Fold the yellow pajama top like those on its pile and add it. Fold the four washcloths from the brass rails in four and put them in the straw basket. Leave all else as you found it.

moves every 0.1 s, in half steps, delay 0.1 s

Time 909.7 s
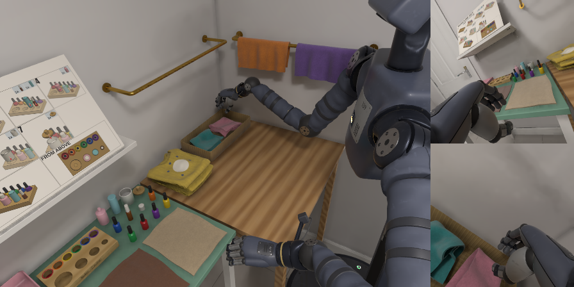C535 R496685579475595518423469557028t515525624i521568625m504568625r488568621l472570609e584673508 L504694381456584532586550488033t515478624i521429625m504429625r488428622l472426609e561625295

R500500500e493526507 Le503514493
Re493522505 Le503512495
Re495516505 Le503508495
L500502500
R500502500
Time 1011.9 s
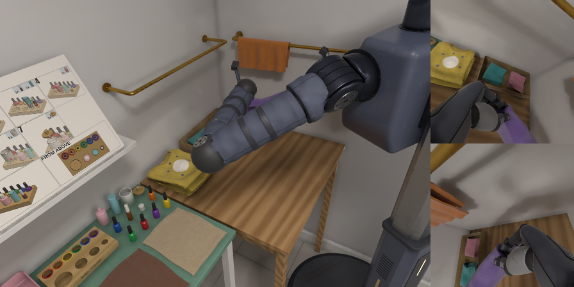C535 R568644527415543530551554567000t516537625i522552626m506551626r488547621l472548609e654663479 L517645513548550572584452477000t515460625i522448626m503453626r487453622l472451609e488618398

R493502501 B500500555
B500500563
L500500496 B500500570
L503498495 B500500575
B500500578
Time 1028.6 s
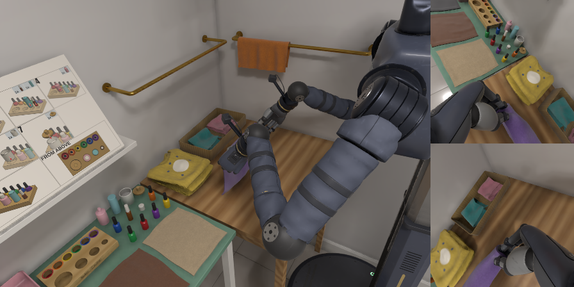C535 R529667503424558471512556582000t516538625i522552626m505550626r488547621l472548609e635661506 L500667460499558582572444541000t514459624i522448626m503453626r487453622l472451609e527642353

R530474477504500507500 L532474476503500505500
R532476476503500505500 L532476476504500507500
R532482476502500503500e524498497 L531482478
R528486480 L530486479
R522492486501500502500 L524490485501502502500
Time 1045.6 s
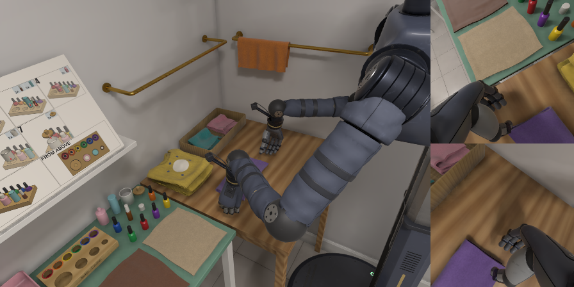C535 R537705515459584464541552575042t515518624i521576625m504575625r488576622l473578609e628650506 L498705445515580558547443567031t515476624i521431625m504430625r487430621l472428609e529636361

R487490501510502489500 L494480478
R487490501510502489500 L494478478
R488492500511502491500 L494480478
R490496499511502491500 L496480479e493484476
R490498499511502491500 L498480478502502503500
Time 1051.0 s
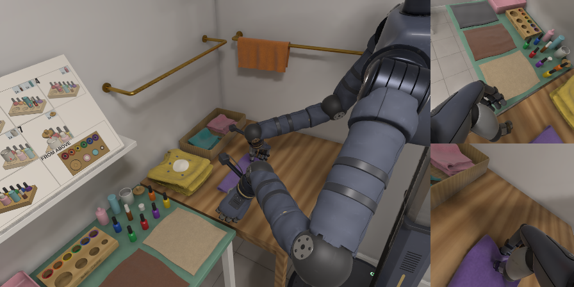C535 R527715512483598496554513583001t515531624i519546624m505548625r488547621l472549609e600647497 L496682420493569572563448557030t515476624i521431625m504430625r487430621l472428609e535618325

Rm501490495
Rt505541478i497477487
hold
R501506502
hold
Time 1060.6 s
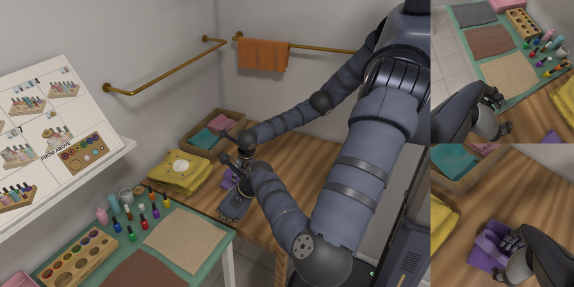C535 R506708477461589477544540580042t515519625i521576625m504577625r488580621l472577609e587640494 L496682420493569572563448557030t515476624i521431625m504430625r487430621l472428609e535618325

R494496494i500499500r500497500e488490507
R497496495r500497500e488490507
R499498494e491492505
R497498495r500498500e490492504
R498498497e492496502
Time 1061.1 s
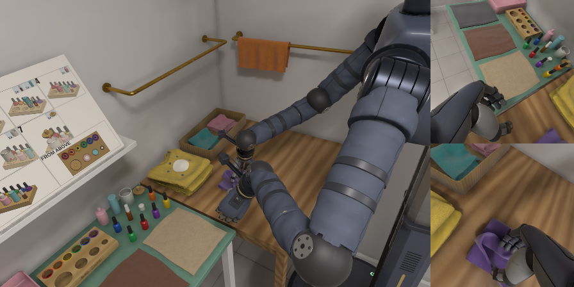C535 R505707476461589477544540580041t515519625i521574626m504575625r487576622l472577609e585638495 L496682420493569572563448557030t515476624i521431625m504430625r487430621l472428609e535618325

hold
R500500500
hold
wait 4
R499498498
R498498497e492494502
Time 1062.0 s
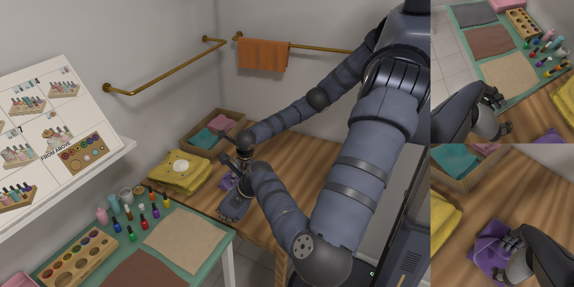C535 R505707475461589477544540580041t515519625i521574626m504575625r487575621l472577609e584638496 L496682420493569572563448557030t515476624i521431625m504430625r487430621l472428609e535618325

R496496493e487490506
R494496494e486490504
R495496491e487490501
R494494490e487490498
R493494488e486490497
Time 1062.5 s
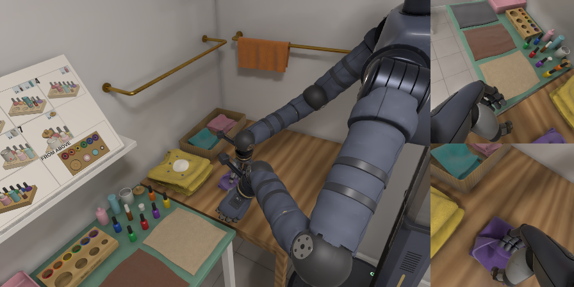C535 R504706473461589477544540580041t515519625i521574626m504575625r487575621l472577609e581635497 L496682420493569572563448557030t515476624i521431625m504430625r487430621l472428609e535618325

R493496488e486490497
R492496491e486488497
R492496491e486488497
R494496490e486488497
R493496488e486490497
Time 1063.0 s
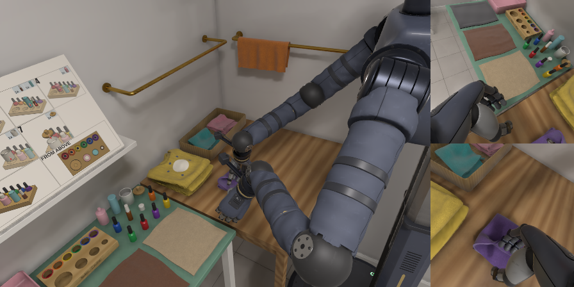C535 R502705470461589477544540580041t515519625i521574626m504575625r487575621l472577609e578632496 L496682420493569572563448557030t515476624i521431625m504430625r487430621l472428609e535618325

R494494490e486488497
R495496491e488490496
R493494493e487488498
R495492491e487490498
R495490491
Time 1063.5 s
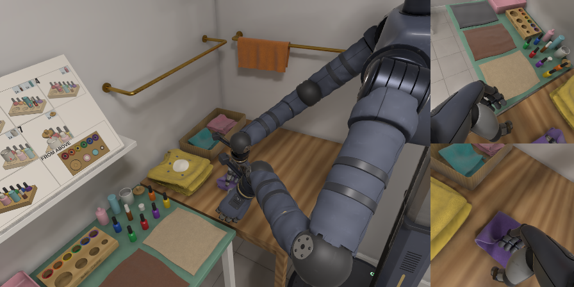C535 R500704468461589477544540580041t515519625i521574626m504575625r487575621l472577609e574630495 L496682420493569572563448557030t515476624i521431625m504430625r487430621l472428609e535618325

R496490493
R497490495
R497490495
R498490497
R499494498
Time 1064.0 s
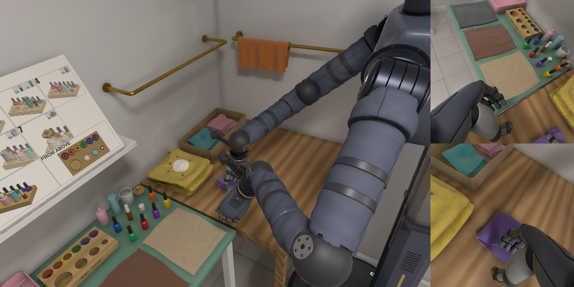C535 R499701466461589477544540580041t515519625i521574626m504575625r487575621l472577609e573628494 L496682420493569572563448557030t515476624i521431625m504430625r487430621l472428609e535618325

R500498500
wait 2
R498496501501496497500t500498500i500502500m500502500r500502500l500502500 L498492501501502502500
R498494504501492497500 L494480501502504503500e491484494
R499492506501486497500 L489468505505506504500
R499492510501482494500 L485462507506508506500
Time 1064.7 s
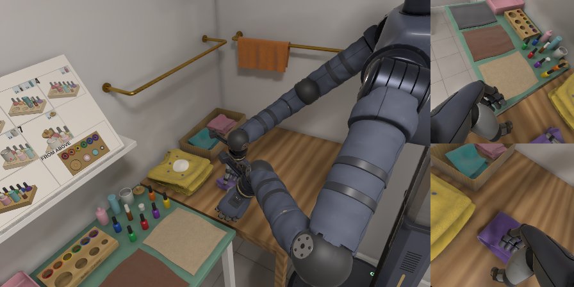C535 R498700466463590476542539582043t515518625i521576626m504576625r487576621l472578609e572627494 L496680420493569572565448556030t515476624i521431625m504430625r487430621l472428609e534616324

R497490511503480493500 L484454508506510506500
R497488511503478493500 L482450509507510507500
R497488511501476494500 L482448509509512506500
R497490511500476493500 L482448509509512506500
R497492514502478492500 L481448507507510507500
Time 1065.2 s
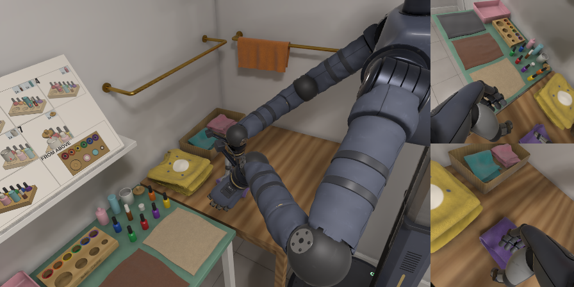C535 R498697469473592472528536589044t515517625i521576626m504577625r487577621l472579609e572626498 L491668422496564577572449547030t515476624i521431625m504430625r487430621l472428609e532610321

R497492514503478493500 L482450509507510507500
R497494511503476493500 L482450509509512506500
R497496511503476493500e493486511 L482450509509512506500
R497496514503478493500e491484512 L483452506507510507500
R497496514501478494500 L481452507507510507500
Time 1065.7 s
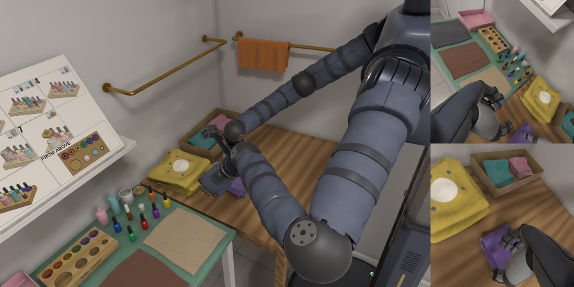C535 R498696471484594469512532594044t515517625i521576626m504577625r487577621l472579609e570623501 L487655424500559581579450537030t515476624i521431625m504430625r487430621l472428609e530602319

R497498514501474494500 L482452509509512506500
R497498514501472494500 L482452509509512506500
R498500515502472496500 L484454508507510507500
R498502515503470498500 L483452506507508507500e493474497
R497502518504470500500 L483454506507510507500
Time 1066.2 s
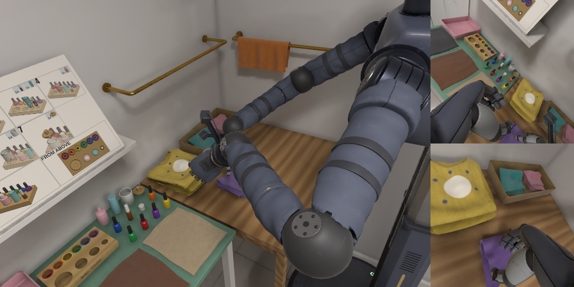C535 R497695475497595469489530595044t515517625i521576626m504577625r487577621l472579609e570620504 L482641427505553585586454524030t515476624i521431625m504430625r487430621l472428609e529596317

R498502520502470499500 L484456508507510507500
R497504518502468499500 L484456508506510506500
R497504518503468498500 L484454508506510506500
R499504517503470498500 L484456508507510507500
R499506517502470499500 L484456508509510506500
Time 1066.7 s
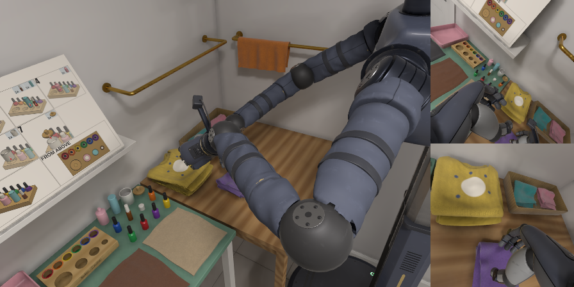C535 R497696480506596472465528589044t515517625i521576626m504577625r487577621l472579609e571619509 L478630429509549587589458515030t515476624i521431625m504430625r487430621l472428609e527591316

R499508517502470499500 L484454508509510506500
R498508515502470499500e502490515 L484454508507510507500
R498508513504470500500 L482456509507510507500
R499510510504470500500 L482456509506510506500
R500514504502472499500 L482454509506510506500
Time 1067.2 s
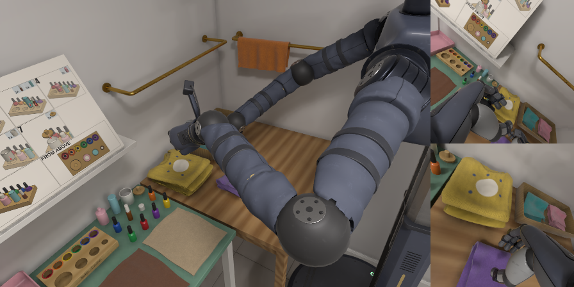C535 R497698485515596479440526575044t515517625i521576626m504577625r487577621l472579609e572617513 L473617431515543589593464502030t515476624i521431625m504430625r487430621l472428609e526589317

R499516503502474499500 L484452508507510507500
R500526500500480500500 L484454508509508506500
R499534498500486500500 L485458507508508505500
R500532500500492500500 L487468506505506504500
R500524500500496500500 L490476504503506505500
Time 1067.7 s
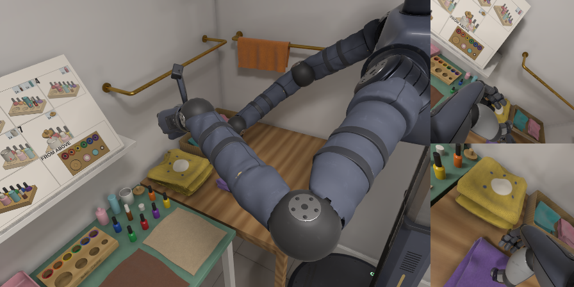C535 R497704486520597484426526561044t515517625i521576626m504577625r487577621l472579609e572619512 L469604433520538590595469492030t515476624i521431625m504430625r487430621l472428609e524589319

R500514500500498500500
hold
L503500501
hold
hold
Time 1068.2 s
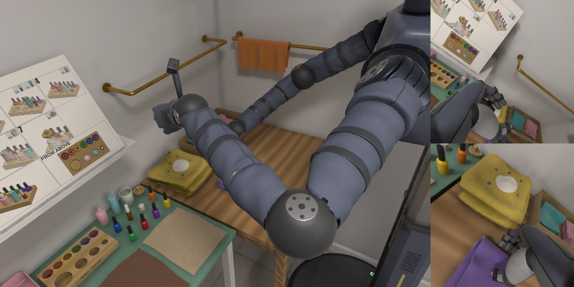C535 R497708485521596484424526560044t515517625i521576626m504577625r487577621l472579609e572620510 L467601434522537590595471489030t515476624i521431625m504430625r487430621l472428609e523589320

hold
R500502500
R498504501
R498508501
R498510501
R498512501
R498514501
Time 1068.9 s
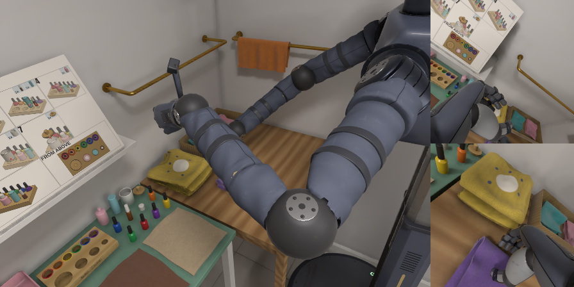C535 R496709486521597484424526560044t515517625i521576626m504577625r487577621l472579609e572621509 L468601434522537590595471489030t515476624i521431625m504430625r487430621l472428609e523589320

R497514499
R500514500
R500512500
R500510500
R500508500
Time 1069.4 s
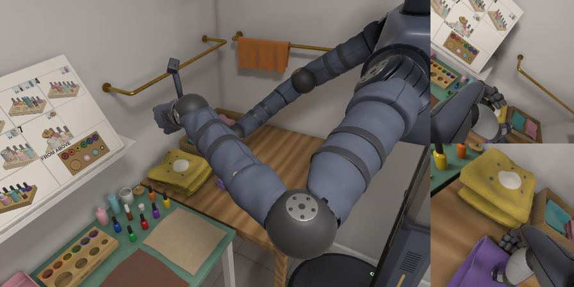C535 R496713486521596484424526560044t515517625i521576626m504577625r487577621l472579609e572622506 L468601434522537590595471489030t515476624i521431625m504430625r487430621l472428609e523589320

R502506499
R502506499
R502506499
R502506499
hold
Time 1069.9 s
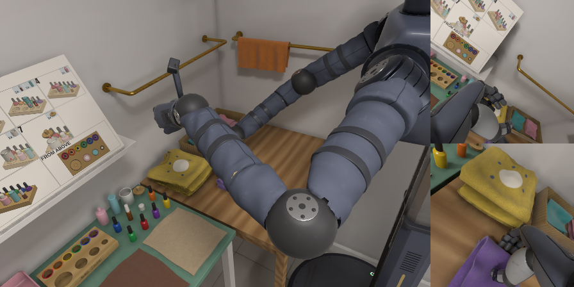C535 R496714486520597484424526560044t515517625i521576625m504577625r487577621l472579609e572623504 L468601434522537590595471489030t515476624i521431625m504430625r487430621l472428609e523589320

Rt501500500
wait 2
R503506498498500497500t500506500i500496500m500495500r500495500l500496500
R505508497496500493500
R507508496493500493500i500495500m500495500r500495500l500496500
R507508496493500493500t500505500i500496500m500495500r500495500l500495500
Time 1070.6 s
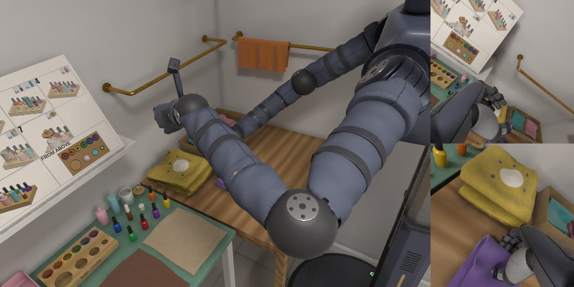C535 R496714486522596483424527560037t515520625i521572625m504573625r487573621l472576609e571623504 L468601434522537590595471489030t515476624i521431625m504430625r487430621l472428609e523589320

R506508499495500491500t500505500i500496500m500495500r500495500
R508506498494500490500t500505500i500497501m500495500r500495500l500495500
R508506498494500490500t500506500i500497501m500495500r500495500l500495500
R505506497495500491500t500506499i500497500m500495500r500495500l500495500
R506506499495500491500t500506499i500495500m500495500r500495500l500494500
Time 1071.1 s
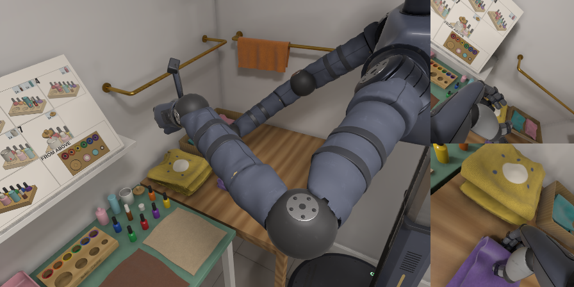C535 R497714485528593477427536558023t515527625i521564625m504565625r487564622l472568609e570622502 L468601434522537590595471489030t515476624i521431625m504430625r487430621l472428609e523589320

R506506499493500493500t500506499i500496500m500495500r500495500l500494500
R506506499493500493500i500496501m500495500r500495500l500494500
R505504497496500493500t500505500i500496500m500494500r500495500l500494500
R503504498497500495500t500506500i500495500m500494500r500495500l500494500
Rt501507500i500494500m501494500r500495500l501494500
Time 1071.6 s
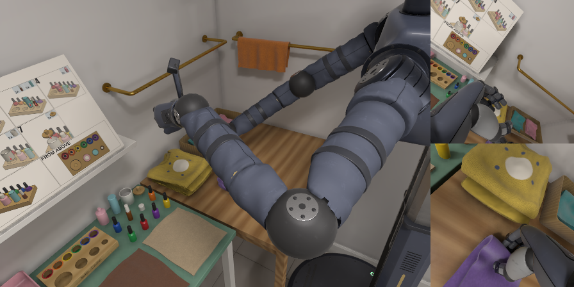C535 R498715484534590473429543556013t514530625i521558626m503558626r487557622l472558610e569622499 L468601434522537590595471489030t515476624i521431625m504430625r487430621l472428609e523589320

Rt501502499i500494500m501493499r500494500l501494500
Ri500493499m500492499r500494500l500494500
Ri500492498m500492499r500494500
Rt500508499i500495499m500497499
Rt501518496i499494497m501497497
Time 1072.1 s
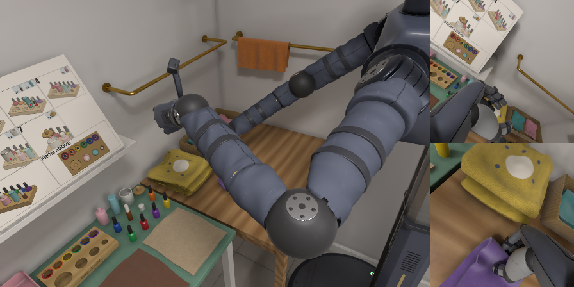C535 R498715484534590473429544556012t515525625i521552626m504552627r487549622l472550610e569622498 L468601434522537590595471489030t515476624i521431625m504430625r487430621l472428609e523589320

Rt502527493i499489496m501494496
Rt503532489i499486494m501491495
hold
Rm500491496
hold
hold
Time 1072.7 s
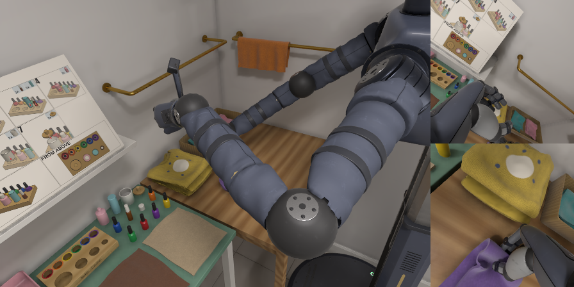C535 R498715484535590473430544556007t516529625i524550626m504551626r487547622l472549610e569622498 L468601434522537590595471489030t515476624i521431625m504430625r487430621l472428609e523589320

Rt502530489
R501500502
R499494503502502503500
R499488506505504504500
R501482509506506506500e506492536
R504478510506506506500
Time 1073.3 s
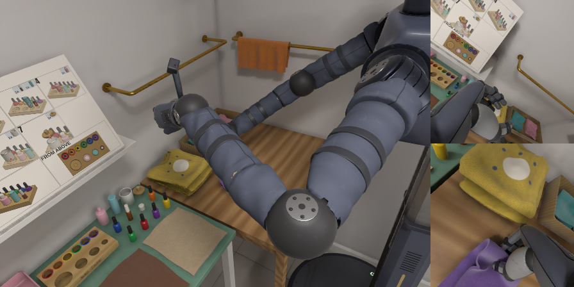C535 R498713485532591474430541558006t516529625i524550626m504551626r487547622l472549610e569622500 L468601434522537590595471489030t515476624i521431625m504430625r487430621l472428609e523589320

R506480513507508507500
R507482515505510509500
R506486517507512507500
R505490520506512506500
R508492521506512506500 L500500500
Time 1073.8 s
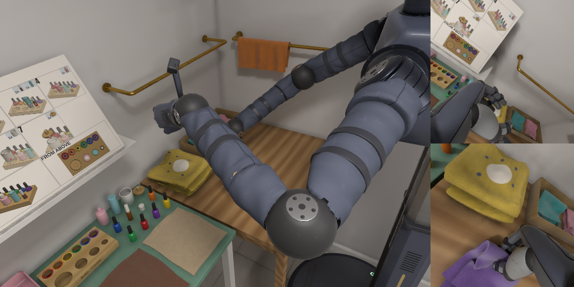C535 R499709489523595477433533566006t515529625i524550626m504551626r487547622l472549610e572620510 L468601434522537590595471489030t515476624i521431625m504430625r487430621l472428609e523590320

R510492524506512506500
R510494527505514504500
R511496529505514504500
R511498526506510506500
R510498524505508504500t503529490
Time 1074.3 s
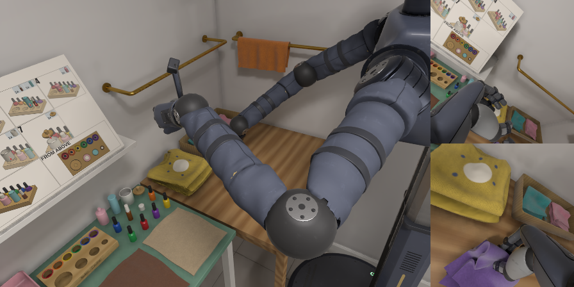C535 R501707495516597480440526575006t515530625i524550626m504551626r487547622l472549610e576620516 L468601434522537590595471489030t515476624i521431625m504430625r487430621l472428609e523590320

R507498519504508502500m501491496
R506500513e502494508
R503500505501502502500i495486494
Rt503529490
R500500500
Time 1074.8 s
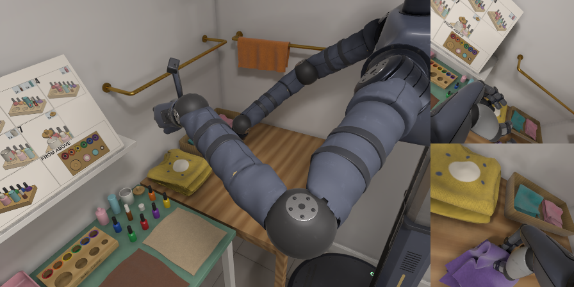C535 R502707499513597482443522579006t514531625i520551626m505552627r487547622l472549610e578620519 L468601434522537590595471489030t515476624i521431625m504430625r487430621l472428609e523589320

hold
Ri502484494m500490495
hold
Re509514495
Rt505530489e519532488
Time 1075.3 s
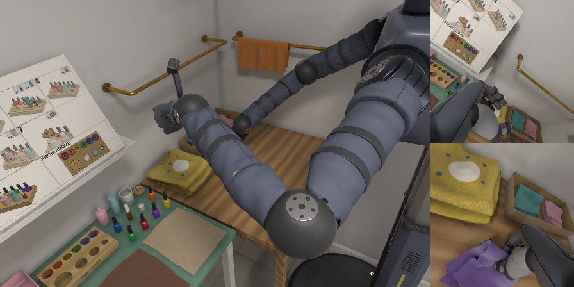C535 R502707499513597482443522579005t513531625i517551625m504551627r487547622l472549610e578620519 L468601434522537590595471489030t515476624i521431625m504430625r487430621l472428609e523589320

R502500499e527542483
Re526542477
Re524540474
Re523538469
Re521538466
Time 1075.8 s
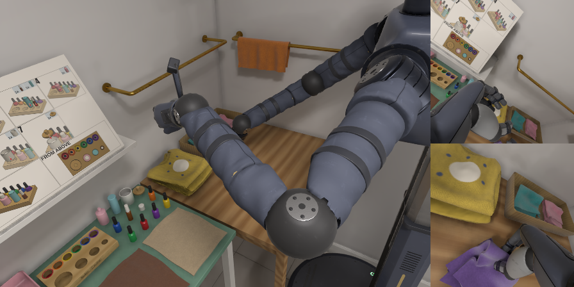C535 R502707499513597482443523579005t513531625i517551625m504551627r487547622l472549610e584629514 L468601434522537590595471489030t515476624i521431625m504430625r487430621l472428609e523589320

Re519536462
Re518534461
Re516530457
Re514526454
Re510524452
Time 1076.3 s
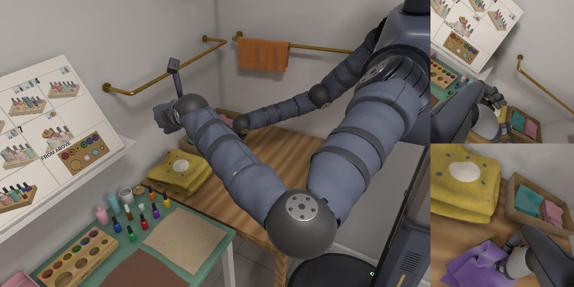C535 R502707499513597481443523579005t513531625i517551625m504551627r487547622l472549610e589638504 L468601434522537590595471489030t515476624i521431625m504430625r487430621l472428609e523590320

Re508522448
Re507518446
Re504512453
hold
hold
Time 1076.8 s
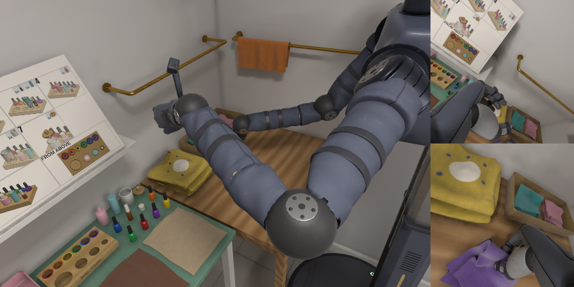C535 R502707499513597481443523579005t513531625i517551625m504551627r487547622l472549610e591643491 L468601434522537590595471489030t515476624i521431625m504430625r487430621l472428609e523589320

hold
R503500505
R506500510503502501500
R510500517e510504520
R512500523504502502500e512502528
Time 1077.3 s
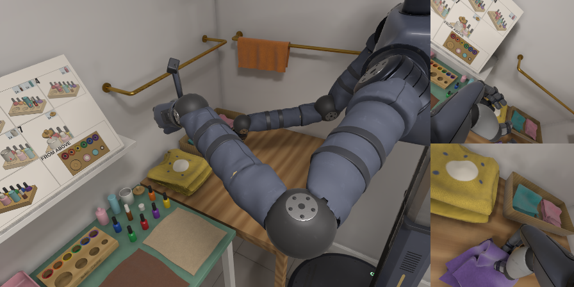C535 R503707500513598482443522579005t513531625i517551625m504551627r487547622l472549610e592644491 L468601434522537590595471489030t515476624i521431625m504430625r487430621l472428609e523589320

R511500529504502502500e515502524
R512500530504502502500
R512500530504502502500
R511500529505502504500
R510500531
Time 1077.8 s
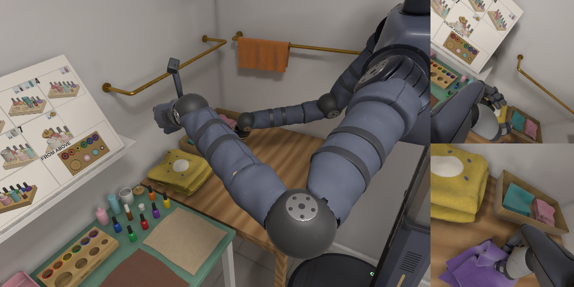C535 R506707508510598486444517581005t513531625i517551625m504551627r487547622l472549610e596645496 L468601434522537590595471489030t515476624i521431625m504430625r487430621l472428609e523590320

R508500532504500502500
R506498532505498504500
R506498532505496504500
R506498532505492504500
R504500533505490504500
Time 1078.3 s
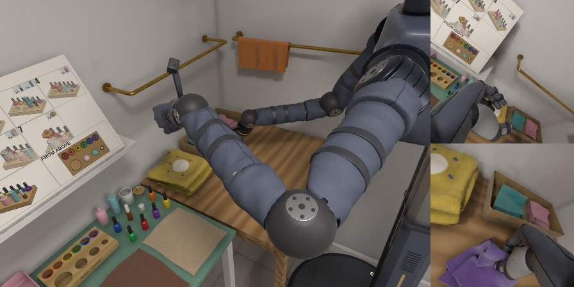C535 R508707517507599490442512581005t513531625i517551625m504551627r487547622l472549610e599645500 L468601434522537590595471489030t515476624i521431625m504430625r487430621l472428609e523590320

R501500532506488506500
R499498533508488505500
R497498530505488504500
R494496529506488506500
R492494529506486506500
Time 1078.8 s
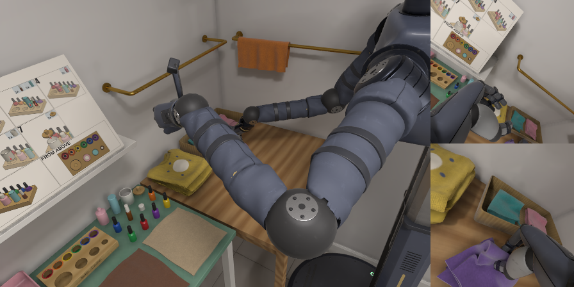C535 R507707525504600496433506574005t513531625i517551626m504552627r487547622l472549610e602645505 L468601434522537590595471489030t515476624i521431625m504430625r487430621l472428609e523590320

R489492528507482507500
R488490526507482507500
R488490522506484506500
R489492516503488505500
R492494510502492503500
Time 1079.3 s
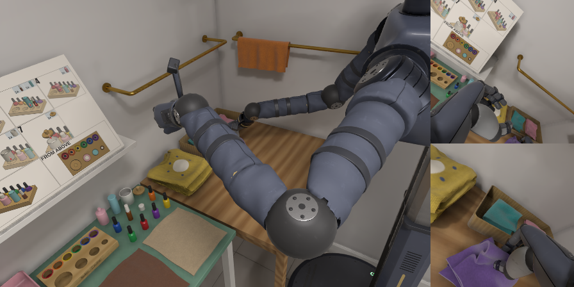C535 R504705532498600502423498564005t514531625i517551626m504551627r487547622l472549610e604643511 L468601434522537590595471489030t515476624i521431625m504430625r487430621l472428609e523590320

R496498505
hold
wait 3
R500498500
Re502508496 L500504500
L500510500
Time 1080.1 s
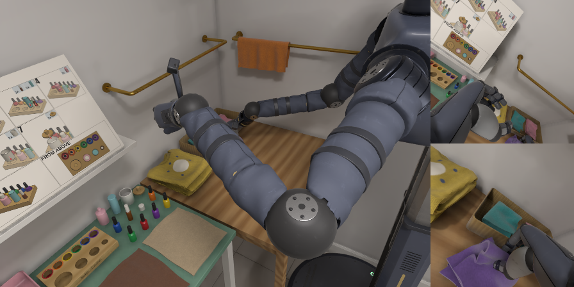C535 R503704533497600502422497562005t514531625i517551626m504551627r487547622l472549610e603643512 L468601434522537590595471489030t515476624i521431625m504430625r487430621l472428609e523590320

Re504516502 L500516500e499512498
Re504522507 L500520500e499518498
Re505528509 L500526500e500526500
Re505528509 L500528500e500530500
R500498500e504532507 L500532500e500534500
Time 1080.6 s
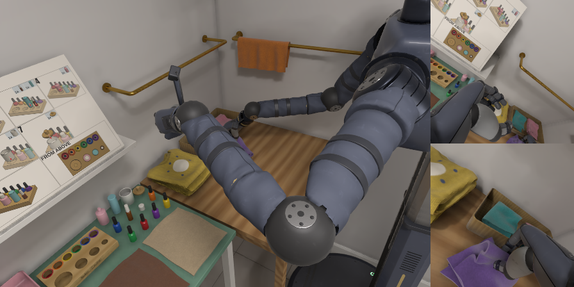C535 R503704533497600502422496562005t514531625i517551626m504551627r487547622l472549610e604647512 L468606434522537590595471489030t515476624i521431625m504430625r487430621l472428609e523594320

Re502534508 L500536500e500538500
R500498500e504536510 L502540499e500540500
Re502538511 L500542500e500542500
Re499538510 L501544502e500544500
Re499536510 L501544502e500544500
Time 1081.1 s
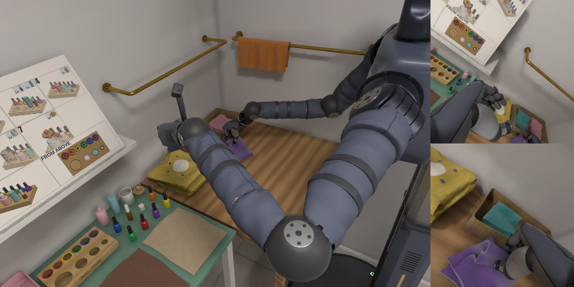C535 R503704533497600502422496562005t514531625i517551626m504551627r487547622l472549610e605657515 L468615433522537590595471489030t515476624i521431625m504430625r487430621l472428609e523604320

Re498536508 L500542500e500542500
Re496536509 L500542500e500542500
Re496536509 L502542499e500542500
Re495536508 L502540499e500542500
Re495534508 L500538500e500540500
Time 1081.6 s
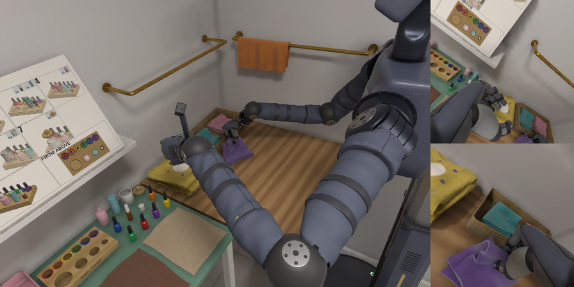C535 R503704533497600502422496562005t514531625i517551626m504551627r487547622l472549610e604666517 L468628434522537590595471489030t515476624i521431625m504430625r487430621l472428609e523615320

Re495530508 L500534500e500536500
R500500500e495524508 L500530500e500532500
Re496520505 L500524500e500526500
Re496518505 L500522500e500522500
R500502500 L500516500e500516500
